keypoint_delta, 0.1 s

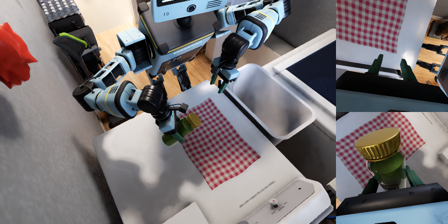R 13 664 314, 47 87 -16, 2 -19 -98, 67. L 184 662 536, -17 98 -9, -49 0 87, 49. Base. Camera 776, -5 85 52, 100 6 0

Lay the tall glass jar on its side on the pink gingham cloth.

R538495498466513492477515512 L500499501500500499500500499 B500500500
